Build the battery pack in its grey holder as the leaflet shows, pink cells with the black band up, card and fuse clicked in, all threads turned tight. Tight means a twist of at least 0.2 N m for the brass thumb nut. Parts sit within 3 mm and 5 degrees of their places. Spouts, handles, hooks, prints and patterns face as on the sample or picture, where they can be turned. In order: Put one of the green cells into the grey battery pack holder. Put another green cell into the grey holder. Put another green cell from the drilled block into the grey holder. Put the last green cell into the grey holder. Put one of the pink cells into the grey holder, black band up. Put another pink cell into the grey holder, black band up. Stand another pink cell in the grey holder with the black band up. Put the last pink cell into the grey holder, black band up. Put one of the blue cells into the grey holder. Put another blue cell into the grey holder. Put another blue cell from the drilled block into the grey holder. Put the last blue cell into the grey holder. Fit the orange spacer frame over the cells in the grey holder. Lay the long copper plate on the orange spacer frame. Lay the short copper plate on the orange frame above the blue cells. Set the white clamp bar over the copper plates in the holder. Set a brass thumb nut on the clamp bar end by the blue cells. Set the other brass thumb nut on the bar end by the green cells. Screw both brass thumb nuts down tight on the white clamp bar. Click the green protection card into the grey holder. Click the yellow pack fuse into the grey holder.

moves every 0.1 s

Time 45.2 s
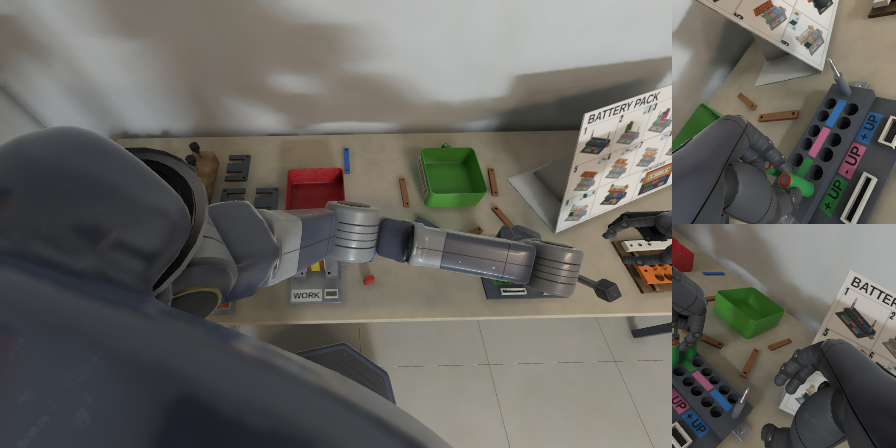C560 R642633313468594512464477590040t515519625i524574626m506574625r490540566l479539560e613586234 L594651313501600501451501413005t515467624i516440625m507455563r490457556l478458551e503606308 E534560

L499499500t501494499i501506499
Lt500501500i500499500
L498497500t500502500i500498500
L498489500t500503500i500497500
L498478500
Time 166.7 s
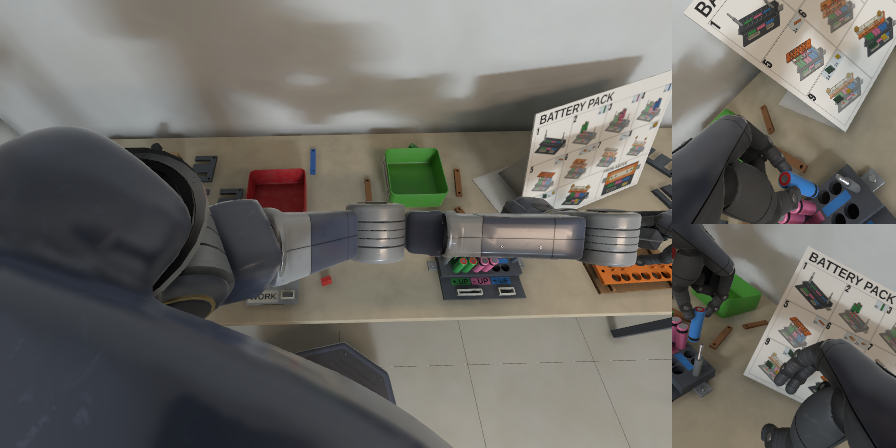C560 R641633313468594511464477590040t515519625i524574626m506574625r490540566l479539560e613587234 L593637322500600500488500401004t515466624i516439625m507456563r490458556l478459551e512600304 E534560

L497522499
L498509499
hold
L498499500
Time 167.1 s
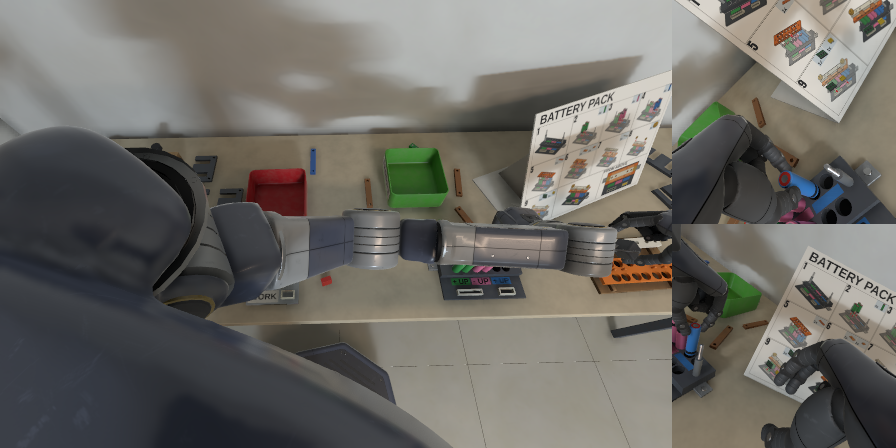C560 R642633313468594512464477590040t515519625i524574626m506574625r490540566l479539560e613587234 L593646321500600500488500401004t515466624i516439625m507456563r490458556l478459551e511602303 E534560

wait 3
L498499500
L497499500
hold
hold
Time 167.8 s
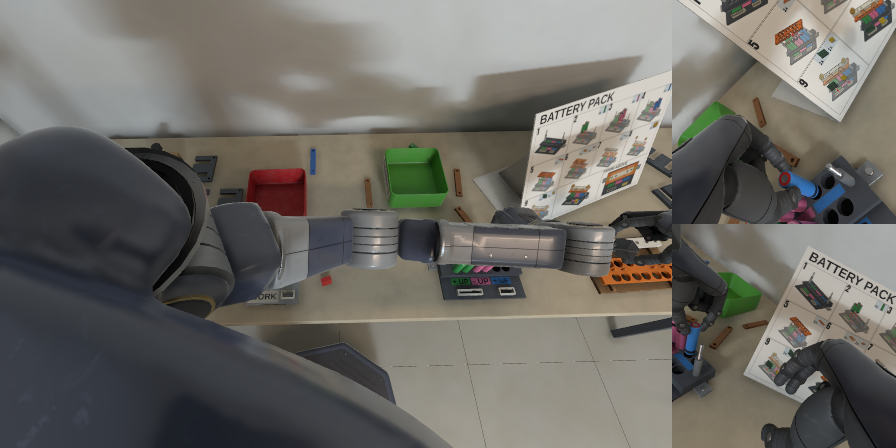C560 R642633313468594511464477590040t515519625i524574626m506574625r490540566l479539560e613586234 L593646322500600500488500401004t515466624i516439625m507456563r490458556l478459551e510603303 E534560

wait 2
L498500499501500500500
L498501499502500499500
L498502498
L498503499
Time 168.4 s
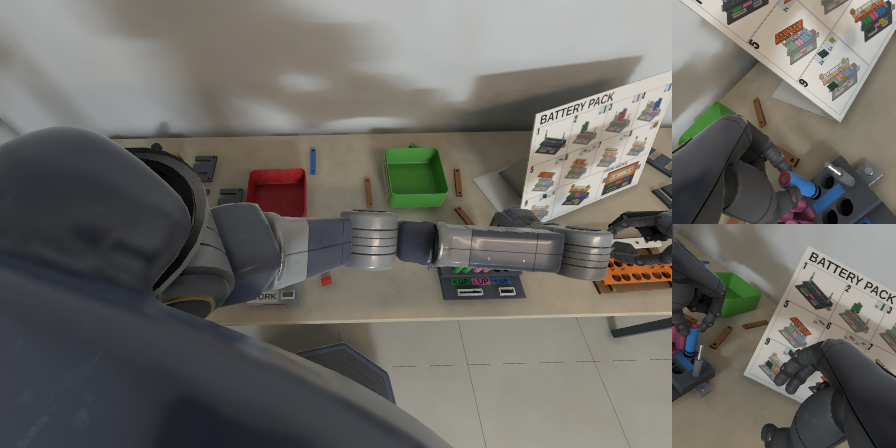C560 R642633313468594511464477590040t515519625i524574626m506574625r490540566l479539560e613586234 L592647321501600501488501401004t515466624i516439625m507456563r490458556l478459551e510603303 E534560

L498504499
L498504500
L499504500
L499504500
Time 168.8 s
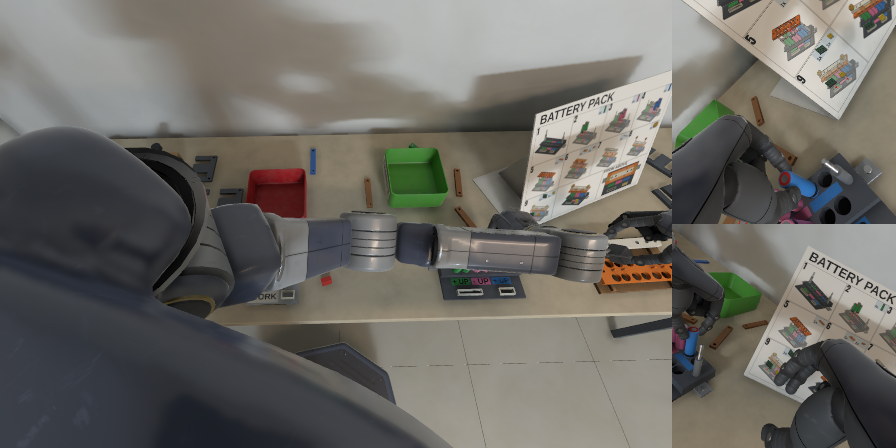C560 R642633313468594511464477590040t515519625i524574626m506574625r490540566l479539560e613586234 L592649321501600501488501401004t515466624i516439625m507456563r490458556l478459551e510604302 E534560

L498504499
L498504499
L498504500
L499503500
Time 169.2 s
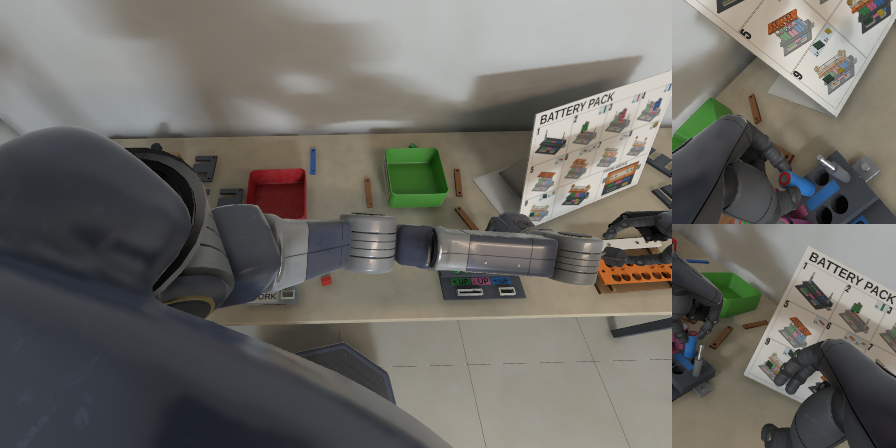C560 R642633313468594511464477590040t515519625i524574626m506574625r490540566l479539560e613586234 L592651321501600501488501401004t515466624i516439625m507456563r490458556l478459551e509604302 E534560

hold
hold
L498499500t502490497i502510497r500499500
L498498500t501496499i501504499
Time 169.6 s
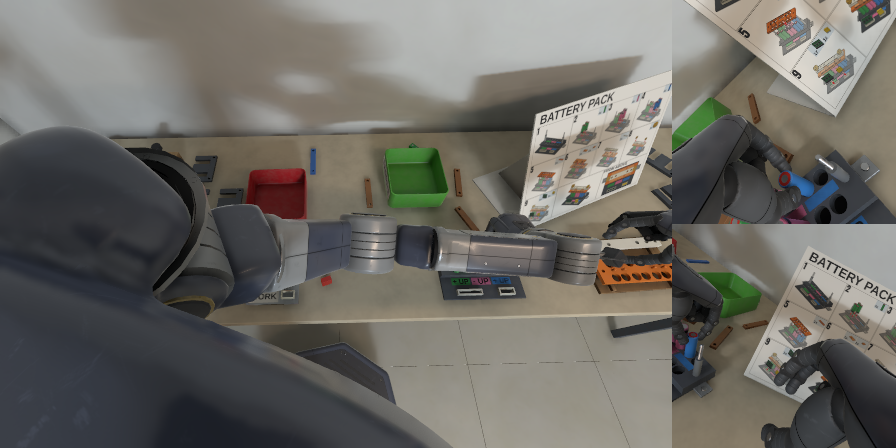C560 R642633313468594511464477590040t515519625i524574626m506574625r490540566l479539560e613586234 L593651321501600501488501401004t515466624i516439625m507456563r490458556l478459551e510604302 E534560

Lt500501500i500499500r500501500
L499497500t499502500i499498500r500501500
L498488499
L498477499t500501500i500499500
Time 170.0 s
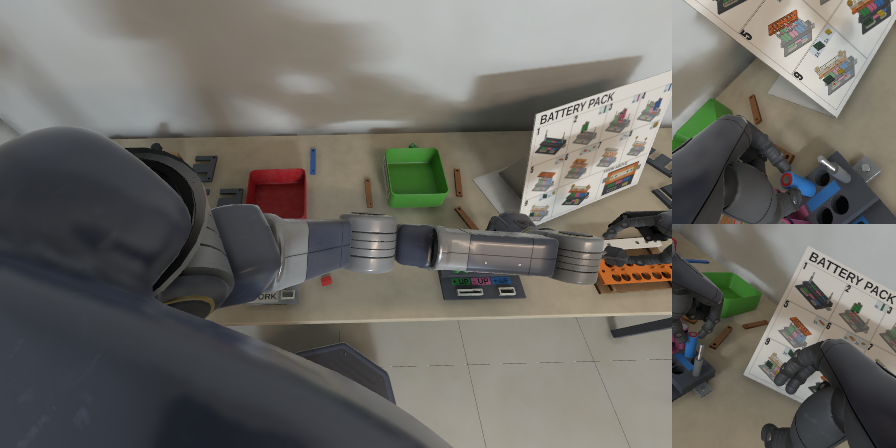C560 R642633313468594511464477590040t515519625i524574626m506574625r490540566l479539560e613586234 L592650321501600501488501401008t515468624i515437625m507456563r490459556l478459551e510604302 E534560

L498465501
L495457503500499500500t500502500m500500502r500501504l500500503
L487461510500498500500i500499500m500501507r500501503l500501503
L479470519500498500500t500502500m500502506r500501507l501502506
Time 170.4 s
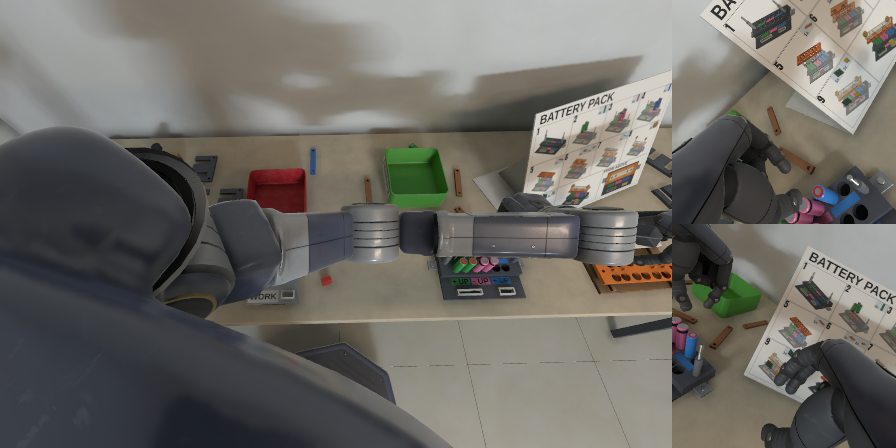C560 R642633313468594512464477590040t515519625i524574626m506574625r490540566l479539560e613586234 L591635322501600501489502401009t515470624i516436625m507456564r490459558l478459553e510601305 E534560

L469481528500497500500m499500507e482504520
L463489534500496500500t500501500m499500505l500500503
L460492536500496500500m499499504r500500502l500500502
L461491536500496501500r500500502l500500502
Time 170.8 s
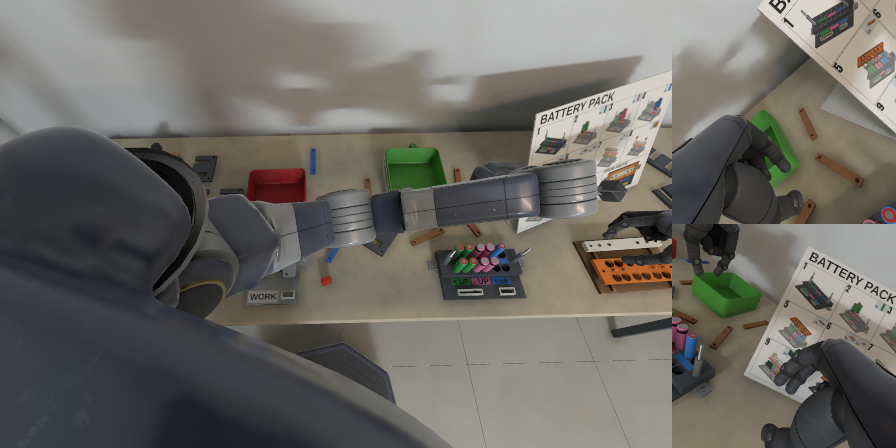C560 R642633313468594511464477590040t515519625i524574626m506574625r490540566l479539560e613586234 L576627337502600501494501400010t515471624i516435625m506457573r490460564l478460558e500605313 E534560

L461492535500495501500r500500502
L461492535500495500500m500500501
L461491535501496500500e475504513
L461492536501496500500e475502513
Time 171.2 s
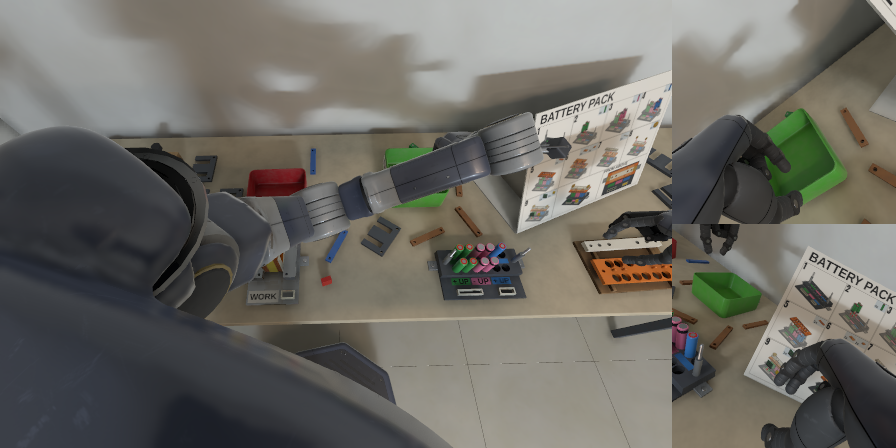C560 R642633313468594512464477590040t515519625i524574626m506574625r490540566l479539560e613586234 L559623353501600502501502400011t515471624i516435625m506457574r490460566l478461559e489608319 E534560

L461492536500496500500
L460492535500496500500
L459492534500495500500
L459493533500495500500
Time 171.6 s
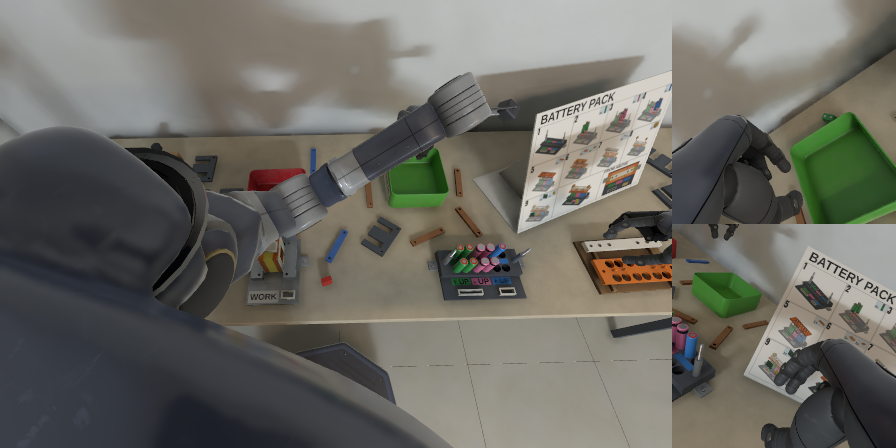C560 R642633313468594511464477590040t515519625i524574626m506574625r490540566l479539560e613586233 L542620369501600502508502400011t515471624i516435625m506457574r490460566l478461559e479609322 E534560

L458493531500496500500
L457493530500496500500e478498507
L456493529500495500500e478498507
L455494528501495501500e479499505
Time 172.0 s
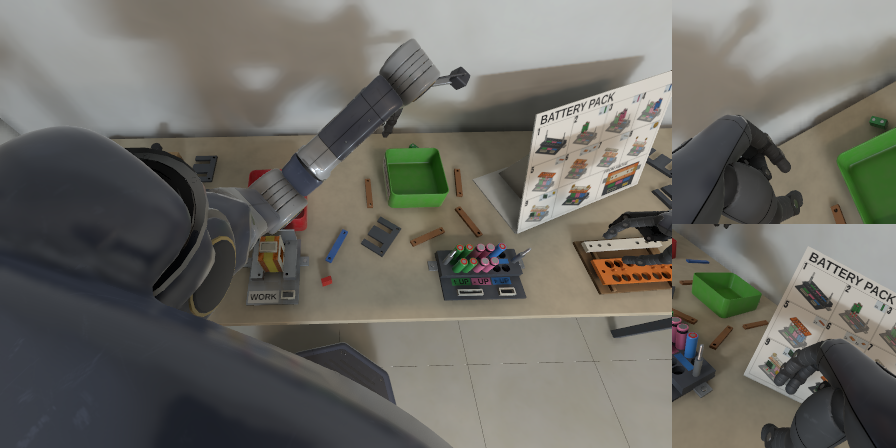C560 R642633313468594512464477590040t515519625i524574626m506574625r490540566l479539560e614586233 L524617383501600501515501401011t515471624i516435625m506457574r490460566l478461559e469609324 E534560

L454495526501496501500
L453494525500496500500
L451495523500495500500
L451496521500495500500
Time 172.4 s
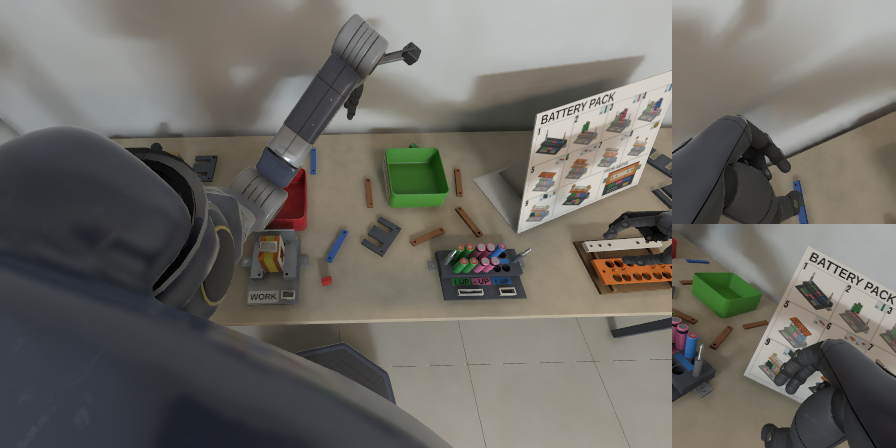C560 R642632313468594511464477590040t515519625i524574626m506574625r490540566l479539560e614586233 L503615395500600502521502402011t515471624i516435625m506457574r490460566l478461559e460609325 E534560

L450498518500496500500
L450498516500496500500t500502500i499498500e479499499
L449498514500495500500e479498498
L448498512501495500500e481499497
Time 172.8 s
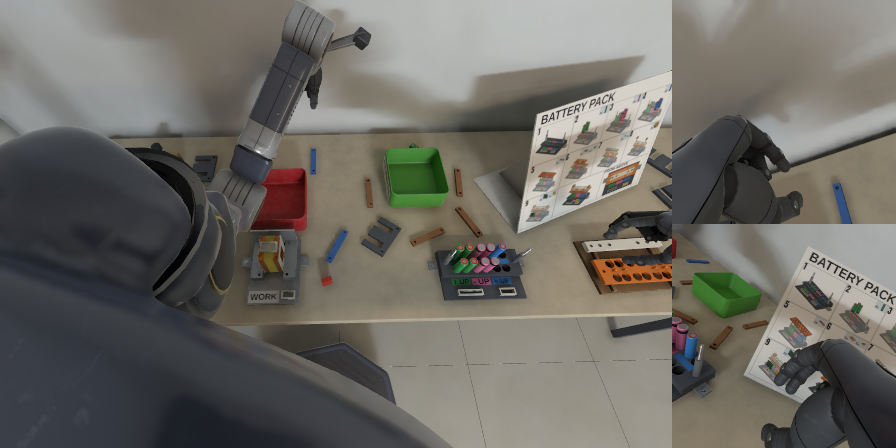C560 R642633312468594511464477590040t515519625i524574626m506574625r490540566l479539560e614586233 L481614402501600501528501404013t515473624i515433625m506457574r490460566l478461559e451609324 E534560

L447499509501496500500
L447500507500496500500
L448501505500496500500
L447501502500496501500
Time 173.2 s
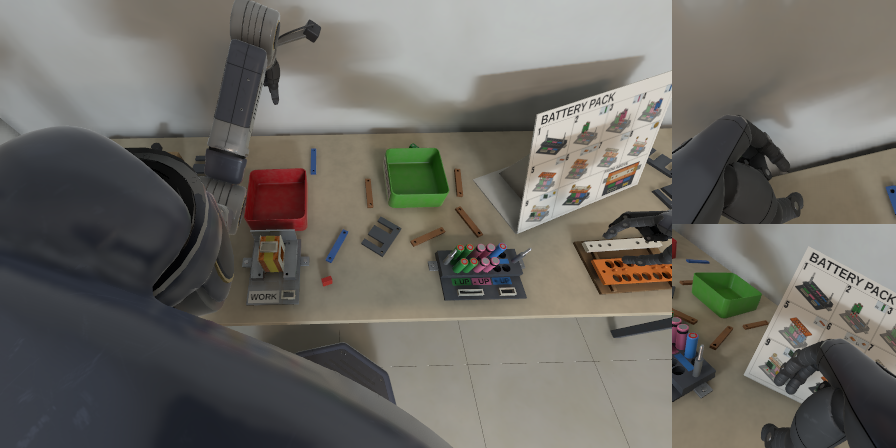C560 R642632313468594511464477590040t515519625i524574626m506574625r490540566l479539560e614586233 L458614406501600502534501406014t515473624i515433625m506457574r490460566l478461559e444610322 E534560

L447502499500496501500
L447503498500496500500
L447503496500496500500e482500491
L448503493500496500500
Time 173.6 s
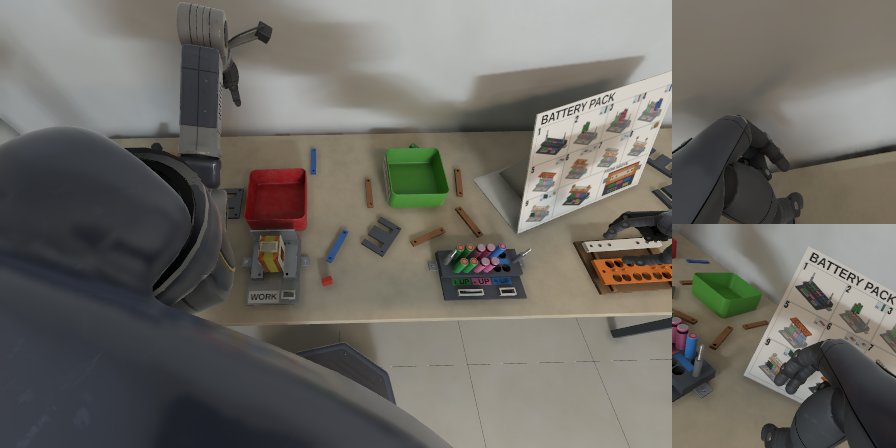C560 R642632313468594511464477590040t515519625i524574626m506574625r490540566l479539560e614586233 L435616406500600501539501408014t515473624i515433625m506457574r490460566l478461559e436610318 E534560

L448504491500496500500
L448505489500497500500
L449505487500497501500
L450506485500496501500
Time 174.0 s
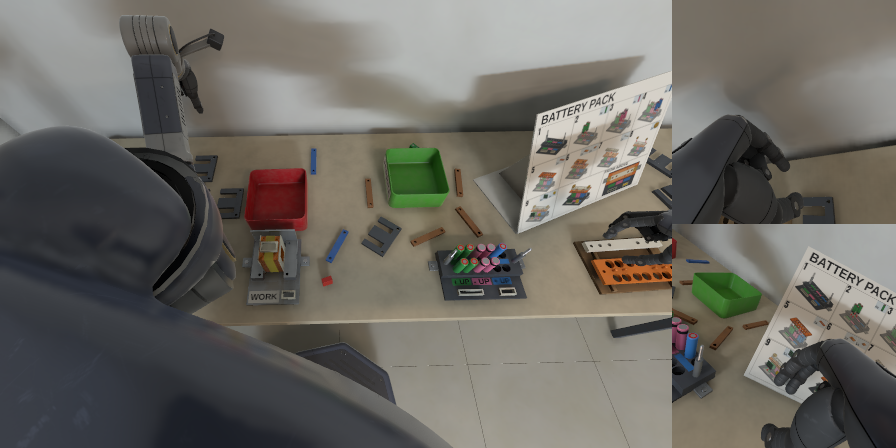C560 R642632313468594511464477590040t515519625i524574626m506574625r490540566l479539560e614586234 L412618402500600501544501410014t515473624i515433625m506457574r490460566l478461559e430610314 E534560

L450506483500497500500
L450507481500497500500
L451506480500497500500e485498488
L452507479500497500500
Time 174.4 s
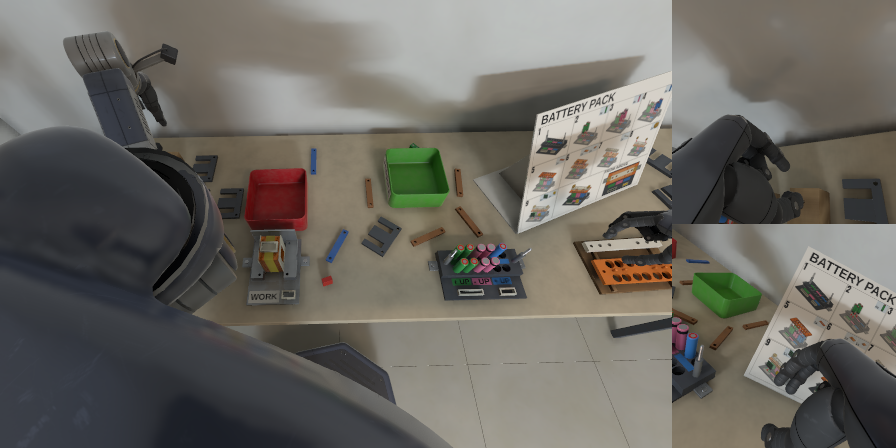C560 R642632313468594511464477590040t515519625i524574626m506574625r490540566l479539560e614586234 L393621395500600500548500412014t515473624i515433625m506457574r490460566l478461559e425610309 E534560

L452507478500497501500
L454508477500497501500
L454508476500498500500
L454508476500498500500
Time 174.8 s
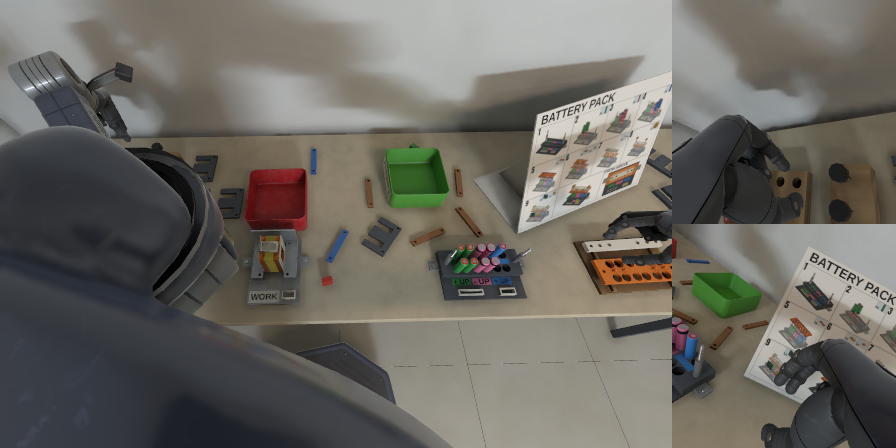C560 R642632313469594511464477590040t515519625i524574626m506574625r490540566l479539560e614586234 L372625386500600500552500414014t515473624i515433625m506457574r490460566l478461559e419609304 E534560

L453508476500497500500
L454509476500497500500
L457510477500498501500
L463514480500498501500
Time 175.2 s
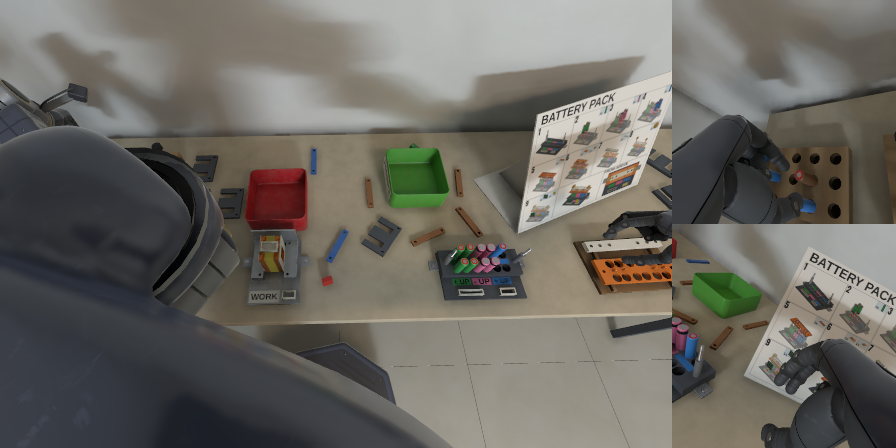C560 R642632313469594511464477590040t515519625i524574626m506574625r490540566l479539560e614586234 L349630375500600500555500416014t515473624i515433625m506457574r490460566l478461559e413605302 E534560

L475524487
L488532493500499500500e500503494
L496528497
L499519498
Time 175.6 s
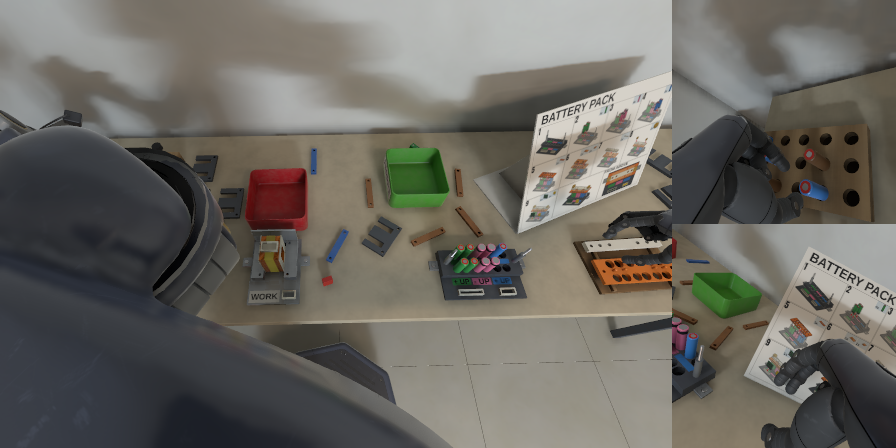C560 R642632313469594511464477590040t515519625i524574626m506574625r490540566l479539560e614586234 L342641371500600499556499417014t515473624i515433625m506457574r490460566l478461559e412605300 E534560

L501509499
hold
L500499499
hold
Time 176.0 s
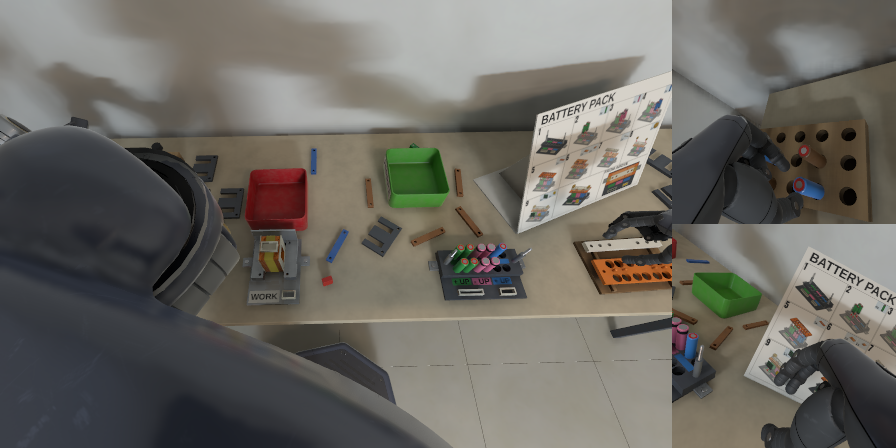C560 R642632313469594511464477590040t515519625i524574626m506574625r490540566l479539560e614586234 L342644371500600500556499417014t515473624i515433625m506457574r490460566l478461559e412605300 E534560

L500500499
L500506499
L501513499t500497500i500504500
L501515499t500496500
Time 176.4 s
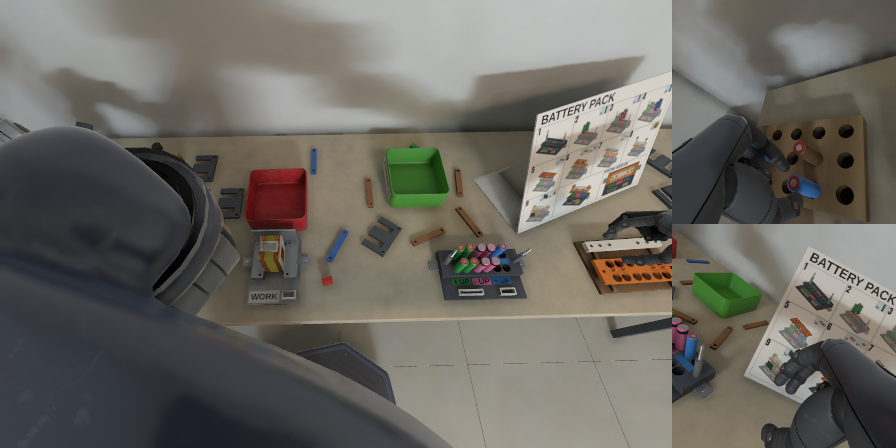C560 R642632313469594511464477590040t515519625i524574626m506574625r490540566l479539560e614586234 L342647372500600500556500417013t515473624i515434625m506457574r490460566l478461559e413606300 E534560

L501513498501500501500i500504500
L501507498t500496500i500505500
hold
Lt500497500i501505500
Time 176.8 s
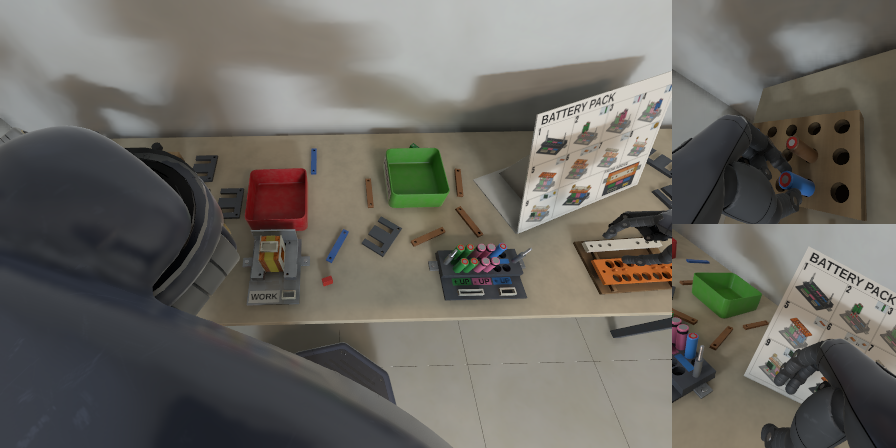C560 R642632313469594511464477590040t515519625i524574626m506574625r490540566l479539560e614586234 L342651371499600500556501417007t515469624i515438626m506457574r490460566l478461559e414607299 E534560

L500499499t500498499i500503499
Lt501493498i501508497m500500498r500500498l501500498
Lt501487496i502513495m500500497r500500497
Lt501486496l501500497
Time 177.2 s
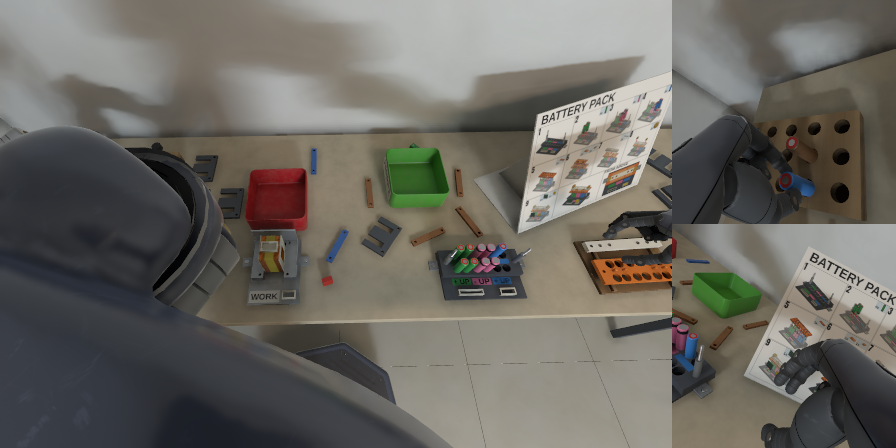C560 R642632313469594511464477590040t515519625i524574626m506574625r490540566l479539560e614586234 L342651371499600500556501417005t515468624i516440625m506456572r490460564l479461558e414607299 E534560

Lm500500497r500500497
Li502512496m500500497r500500497l501500498
Lt502486496m500500497l501500498
Lm500500497r500500497l500500498
hold
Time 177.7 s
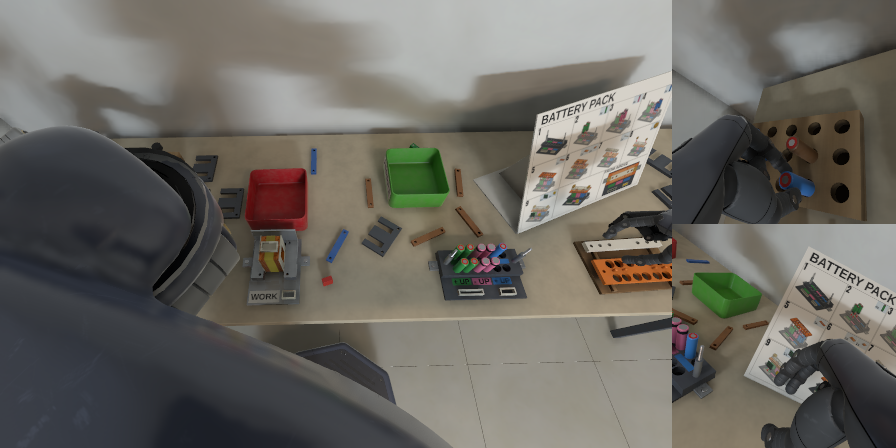C560 R642632313469594511464477590040t515519625i524574626m506574625r490540566l479539560e614586234 L342651371499600500556501417005t515468624i516440625m506456568r490460560l479460554e414607299 E534560

L501499499m500500497r500499497l500500498
hold
L501499498m500500497r500499498l500499498
hold
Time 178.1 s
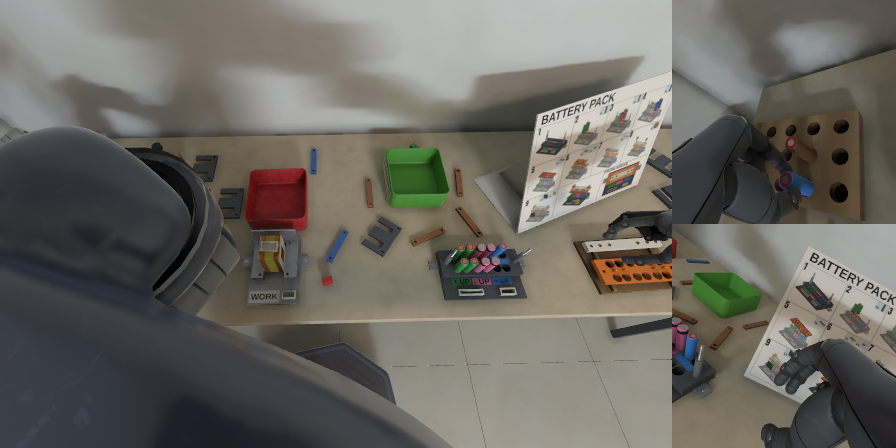C560 R642632313469594511464477590040t515519625i524574626m506574625r490540566l479539560e614586234 L342651371499600500556501417005t515468624i516440625m506456566r490459558l479460553e414608299 E534560

Lm500499497r500499499
hold
L500493499r500499499l500499499
L500483499
L500469499
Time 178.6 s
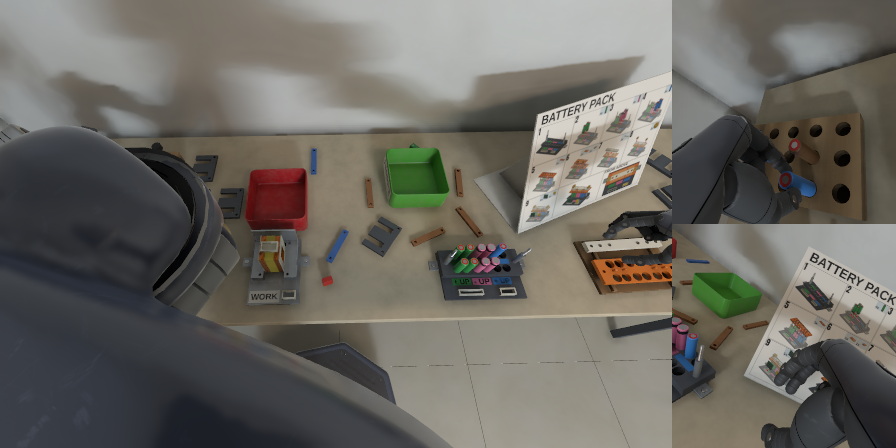C560 R642632313469594511464477590040t515519625i524574626m506574625r490540566l479539560e614586234 L343649371499600500556501417005t515468624i516440625m506455563r490458557l478459551e414607299 E534560

L500457499r499498499
L502449499
L506447501
L515454506500502499500e493489506
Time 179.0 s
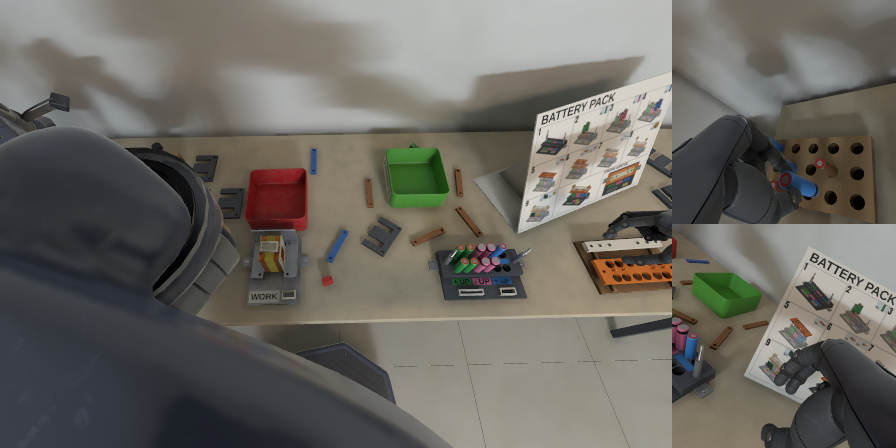C560 R642632313469594511464477590040t515519625i524574626m506574625r490540566l479539560e614586234 L344627372499600501556501417005t515468624i516440625m506455563r490457556l478458551e411603301 E534560

L528465512500504499500e499496506
L540478517500505500500e507503507
L546488520499505500500
L549494521500506499500
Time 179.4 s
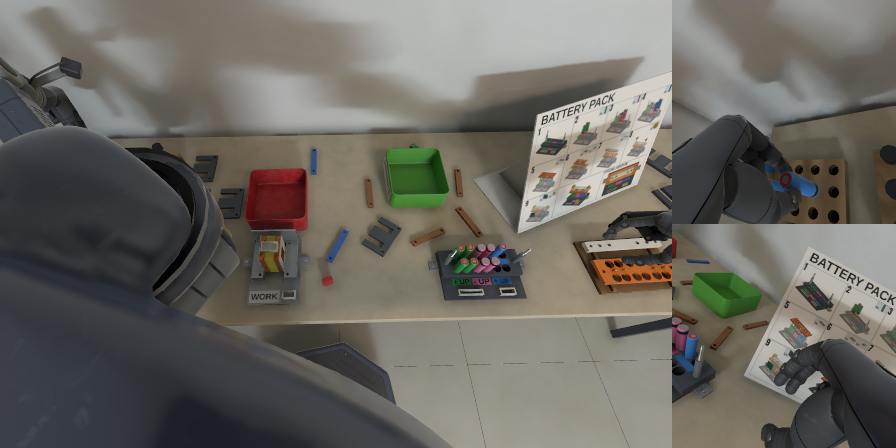C560 R642633313469594511464477590040t515519625i524574626m506574625r490540566l479539560e614586234 L359617379499600500551500414005t515468624i516440625m506455563r490457556l478458551e413604304 E534560

L549495521500506499500
L549495520500506500500
L549495520500506500500
L550495519500506499500
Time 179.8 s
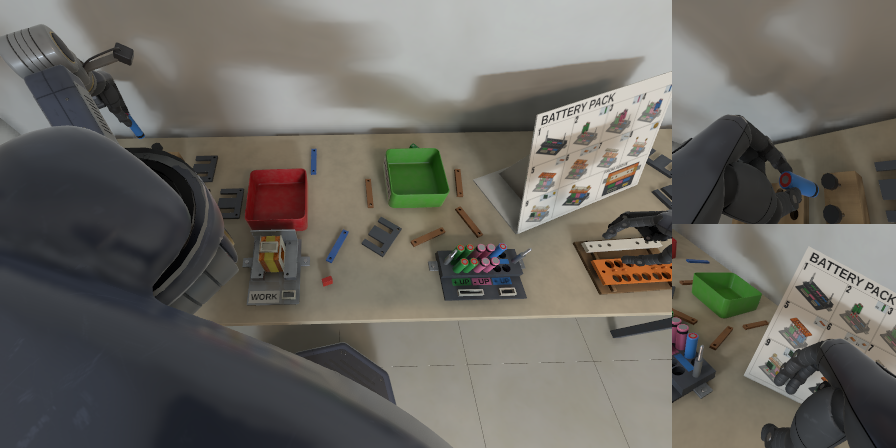C560 R642633313469594511464477590040t515519625i524574626m506574625r490540566l479539560e614586234 L381615389499600500542500409005t515468624i516440625m506455563r490457556l478458551e420607307 E534560

L550494519500506500500
L551495517500506500500e511502509
L552496515500506499500e510502509
L552496513500506499500
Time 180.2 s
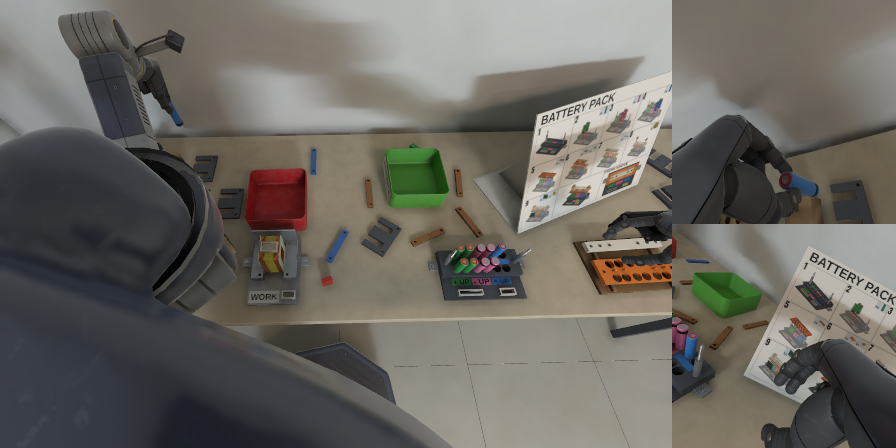C560 R642632313469594511464477590040t515519625i524574626m506574625r490540566l479539560e614586234 L404613396500600500534500406005t515468624i516440625m506455563r490457556l478458551e425608311 E534560

L552495512500507500500
L552495510500507500500
L553496508500506500500
L553497506500506499500
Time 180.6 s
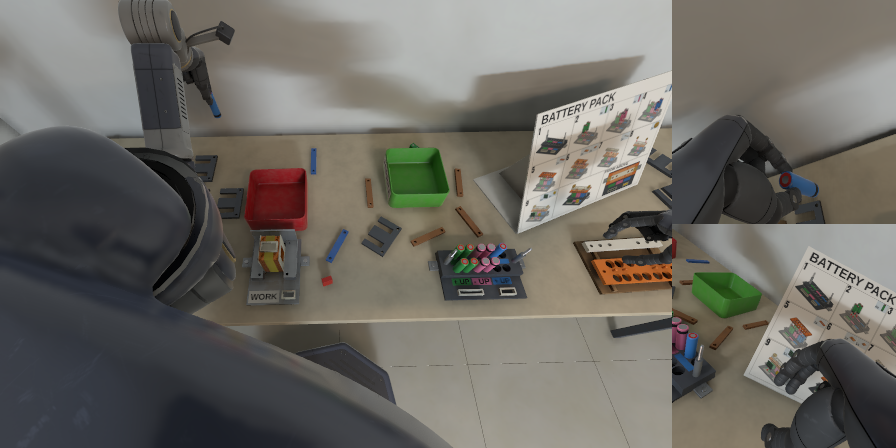C560 R642632313469594511464477590040t515519625i524574626m506574625r490540566l479539560e614586234 L427611401499600500525500403005t515468624i516440625m506455563r490457556l478458551e431609316 E534560

L554497504500507499500
L554497502501507500500
L553497499500507500500e513499508
L553498497500507499500e513498508
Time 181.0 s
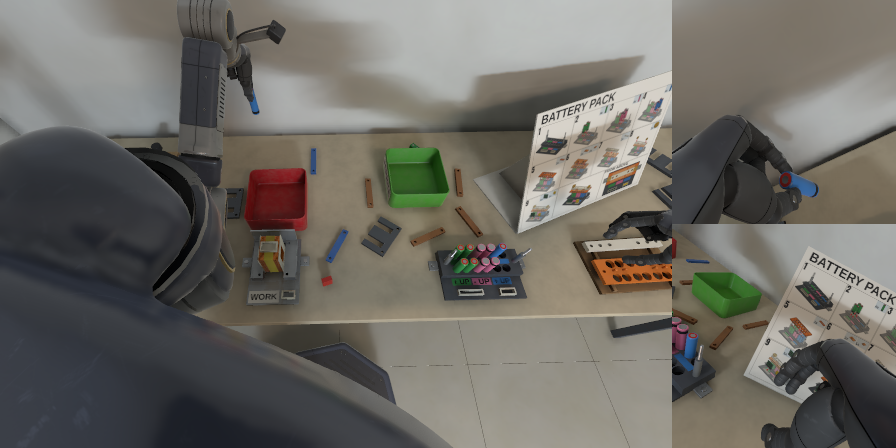C560 R642632313469594511464477590040t515519625i524574626m506574625r490540566l479539560e614586233 L451610403499600500514500401005t515468624i516440625m506455563r490457556l478458551e438609320 E534560

L553498495500507499500e516499508
L553499492500507500500e517500507
L553499489500507500500e517500507
L552499487500506499500e518500506
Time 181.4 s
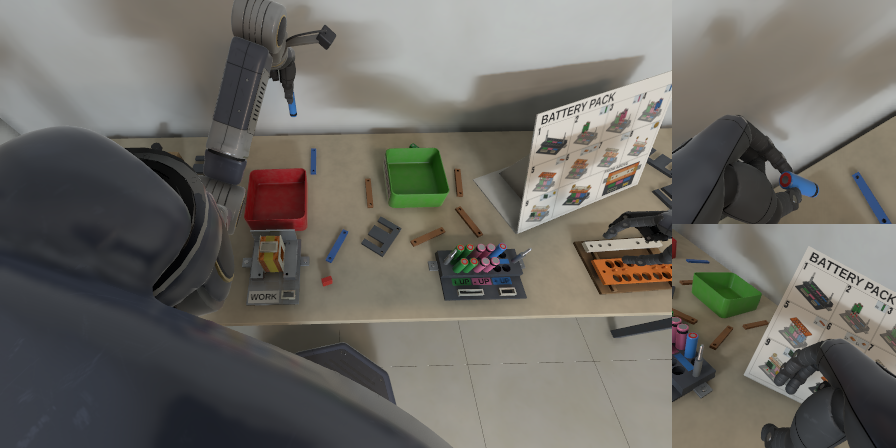C560 R642632313469594511464477590040t515519625i524574626m506574625r490540566l479539560e614586233 L475610400500600500504500400005t515468624i516440625m506455563r490457556l478459551e445609322 E534560

L552499485500506499500e519499505
L551500482500507500500e519499505
L550501480500507500500e519500504
L549501478500506500500e520499504
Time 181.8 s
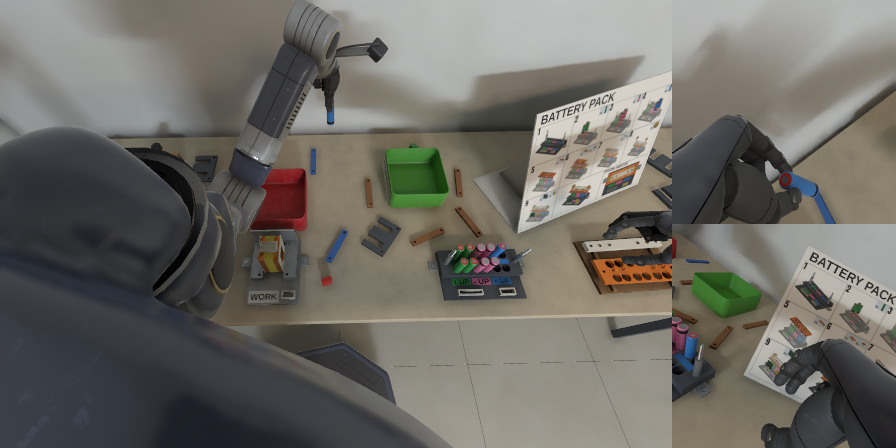C560 R642633313468594511464477590040t515519625i524574626m506574625r490540566l479539560e614586233 L498610392500600500494500400005t515468624i516440625m506455563r490457556l478458551e453609324 E534560

L548501476500506500500e520499503
L547501474500506499500e521499503
L546501472500506499500e521499502
L544501470500506500500
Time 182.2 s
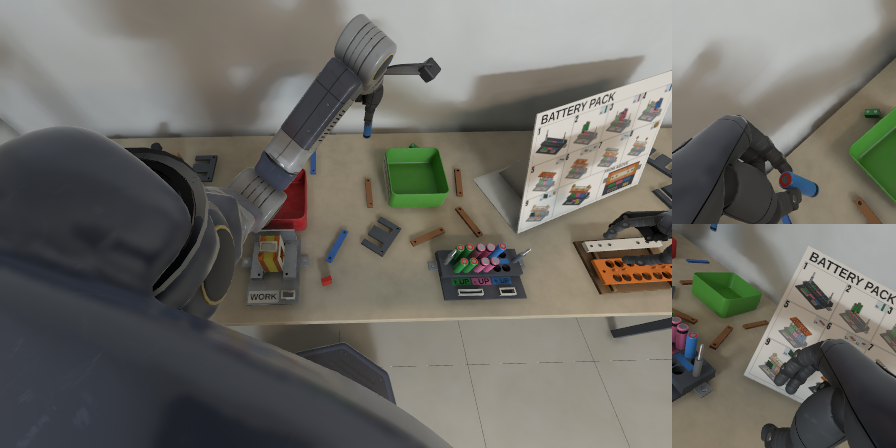C560 R642632313468594511464477590040t515519625i524574626m506574625r490540566l479539560e614586233 L519611381500600500485500401005t515468624i516440625m506455563r490457556l478458551e462609325 E534560

L543502469500506500500
L543502468500506500500
L541503466499506500500
L540503465499506499500e523496499
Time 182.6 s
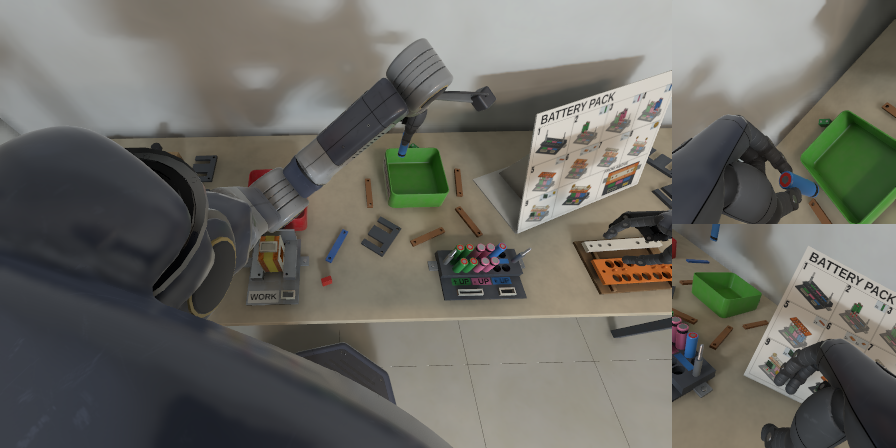C560 R642632313468594511464477590040t515519625i524574626m506574625r490540566l479539560e614586233 L539612367500600500476500403005t515468624i516440625m506455563r490457556l478458551e472609324 E534560

L539503464500506499500e523495498
L538503463500505500500e525495497
L538503461500505500500e526495495
L537503461500505499500e527494494
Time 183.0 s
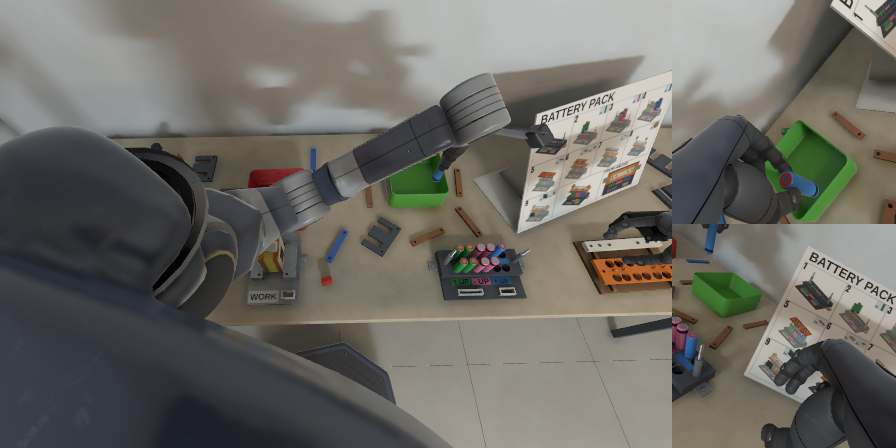C560 R642633313468594511464477590040t515519625i524574626m506574625r490540566l479539560e613586233 L556614351500600500468500405005t515468624i516440625m506455563r490457556l478458551e483607323 E534560

L537503462500505499500
L536503462500505500500
L536503461500505500500
L537503461500505499500
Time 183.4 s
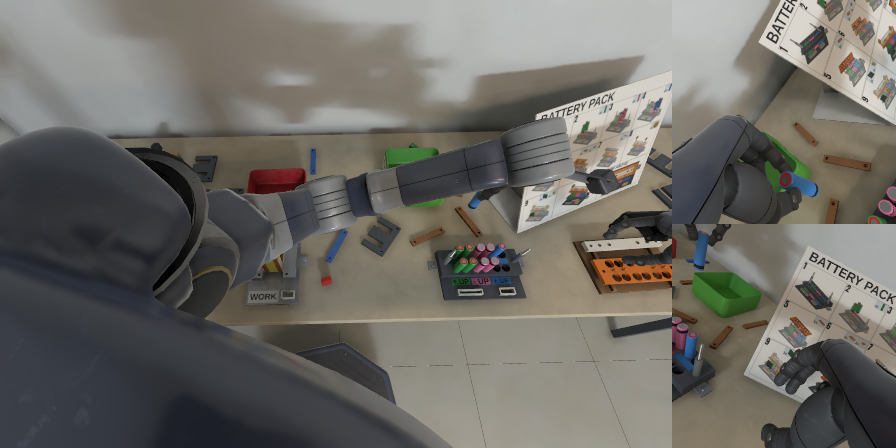C560 R642633313468594511464477590040t515519625i524574626m506574625r490540566l479539560e613586233 L573616333499600500461500408005t515468624i516440625m506455563r490457556l478458551e495604318 E534560

L537503462500506499500
L535506463499505500500e527488487
L533510465499505500500
L525520472500504499500
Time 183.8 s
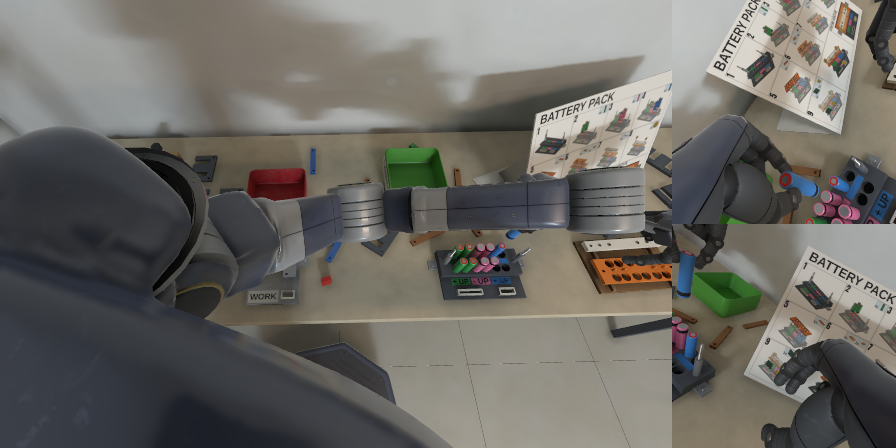C560 R642633313468594511464477590040t515519625i524574626m506574625r490540566l479539560e613586234 L589619317499600500454499411005t515468624i516440625m506455563r490457556l478459551e507599312 E534560

L514535482
L505544492500501499500t503486495i502512496
L499547499
L497540501
